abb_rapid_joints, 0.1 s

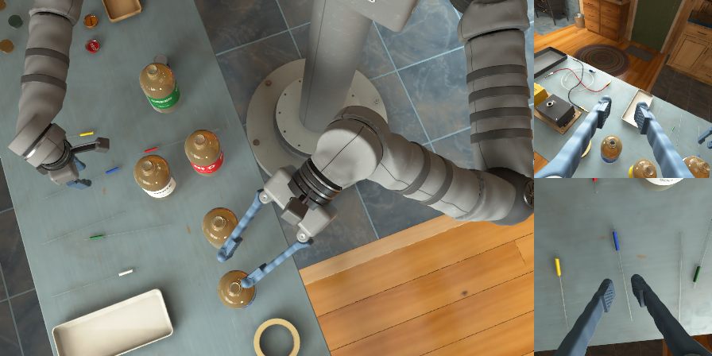R joints 74 35 -79 64 -136 102 -147, 663 -299 53, 3 -2 -100, 59 81 0, 26. L joints 73 38 -47 115 75 -101 -105, 659 143 413, 84 -23 -50, -26 -97 0, 36. Camera 695 220 1238, -20 -13 -97, -52 85 -1
T_ROB_R: MoveAbsJ [74.1,34.6,-79.2,63.5,-135.9,102.0,-147.4], vmax, fine, tool0;
T_ROB_R: g_MoveTo 26.0;
T_ROB_L: MoveAbsJ [73.2,38.2,-47.3,114.7,75.2,-100.7,-105.2], vmax, fine, tool0;
T_ROB_L: g_MoveTo 36.1;

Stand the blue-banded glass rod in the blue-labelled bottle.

T_ROB_R: MoveAbsJ [72.2,33.6,-79.1,61.5,-137.5,97.8,-146.1], vmax, fine, tool0;
T_ROB_R: g_MoveTo 12.0;
T_ROB_L: MoveAbsJ [73.2,38.2,-47.3,114.7,75.1,-100.7,-105.2], vmax, fine, tool0;
